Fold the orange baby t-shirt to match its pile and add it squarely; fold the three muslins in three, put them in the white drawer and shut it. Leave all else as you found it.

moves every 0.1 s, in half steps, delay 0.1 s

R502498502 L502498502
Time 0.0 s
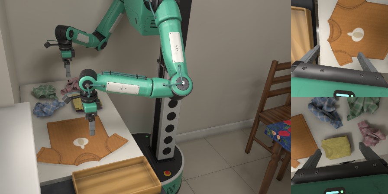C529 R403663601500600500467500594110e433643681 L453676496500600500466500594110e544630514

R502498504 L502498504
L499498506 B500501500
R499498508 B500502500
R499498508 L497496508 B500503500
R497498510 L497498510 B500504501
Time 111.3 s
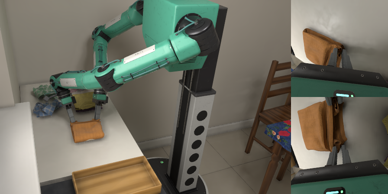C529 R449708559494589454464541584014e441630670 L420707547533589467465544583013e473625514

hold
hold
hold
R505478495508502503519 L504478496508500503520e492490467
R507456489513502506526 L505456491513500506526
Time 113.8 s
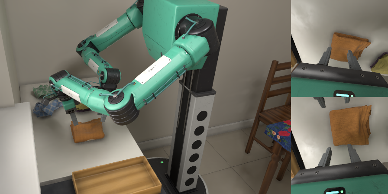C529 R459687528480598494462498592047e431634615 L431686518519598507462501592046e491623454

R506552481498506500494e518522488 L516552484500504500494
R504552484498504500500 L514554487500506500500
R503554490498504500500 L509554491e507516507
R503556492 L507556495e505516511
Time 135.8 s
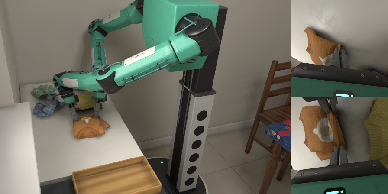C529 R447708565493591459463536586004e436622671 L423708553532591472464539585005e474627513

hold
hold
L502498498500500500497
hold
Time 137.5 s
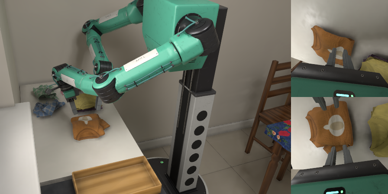C529 R450693561487596476462517591020e430620661 L424692548525596490462520590019e475624491

R521428476523500509500e468490412 L509428479523498507500
R518440480519500508500e473486422 L508440483519498506500
R514456485515500506500e481490439 L508458487516500504500
R507476491 L505476495
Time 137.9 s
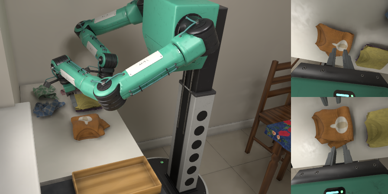C529 R454679556481598491461501592020e422617644 L425679544520598505461503592019e478622475

L502490498502500500500
hold
hold
hold
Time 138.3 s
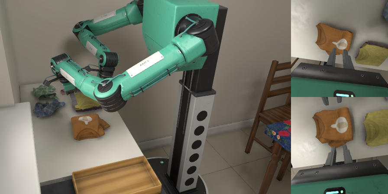C529 R454677556480598493461499592020e421617640 L425677544519598507461501592019e479622472

hold
L502500498
R504500500e502496498 Le500492502
Re504490498 L502500500e502486502
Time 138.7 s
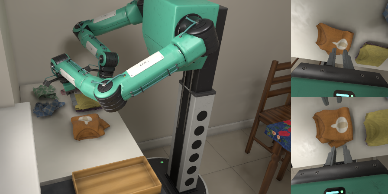C529 R454678555480598493461499592020e421617640 L425677544519598507461501592019e479622472

R502500498e506486501 Le504484504
Re506484501 L504500500e505484507
Re508480501 Le505480509
Re508478501 Le505476509
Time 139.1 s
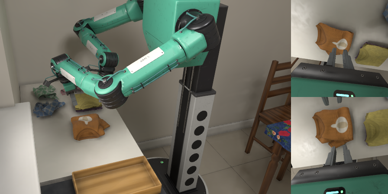C529 R454678555480598493461499592020e422614640 L425677544519598507461501592019e480619473

Re510478501 Le505476509
Re508478499 Le505476511
Re508476499 Le505476511
Re508476499 Le505476511
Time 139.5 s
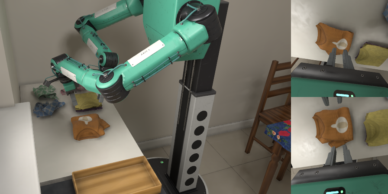C529 R454678555480598493461499592020e424610640 L425677544520598507461501592019e481614475

Re508476499 Le505476511
Re508478499 Le505478511
R504496500e506484499 L502496500e503482508
R504496500e504490498 Le501488506
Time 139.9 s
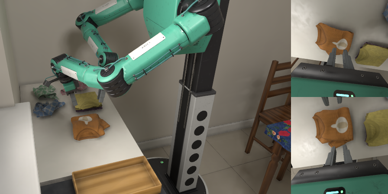C529 R454678555480598493461499592020e426605640 L425677544519598507461501592019e482609477

Re502494498
hold
hold
hold
R502498498e511516507
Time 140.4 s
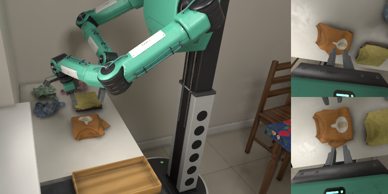C529 R454678556480598493461499592020e426604640 L425677544519598507461501592019e482607477

Re532540522
R504498500e547556530
Re553560528
R502498498e556560525
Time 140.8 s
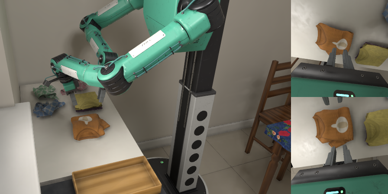C529 R454678555481598493461499592020e432611644 L425677544519598507461501592019e482607477

Re560558521
Re562556517
Re565556514
Re565554510
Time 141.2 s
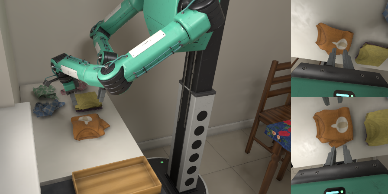C529 R454678555481598493461499592020e444623649 L425677544519598507461501592019e482607477

Re570550506
R502498498e572548502
Re575548497
R502498498e575546493
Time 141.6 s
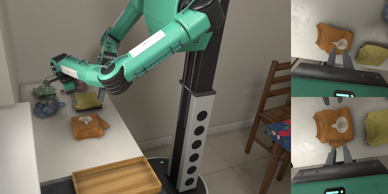C529 R454678555481598493461499592020e459634651 L425677544519598507461501592019e482607477

Re570538490
hold
hold
hold
